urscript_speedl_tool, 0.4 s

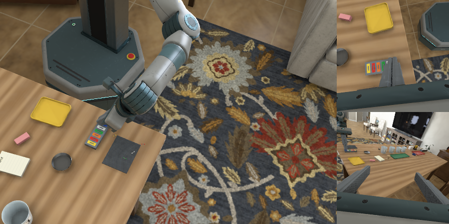R -658 844 834, 37 26 -89, -90 -13 -41, 128. L -112 1036 584, -46 86 20, 40 0 92, 1. Camera 1070, 9 85 52, 100 -10 0

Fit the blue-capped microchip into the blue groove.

speedl(in_tool([0.000, 0.000, 0.000, 0.00, 0.00, 0.00]), a=5) # right
rq_move(0) # right
speedl(in_tool([-0.004, 0.002, 0.009, -0.01, 0.00, 0.02]), a=5) # left
rq_move(255) # left
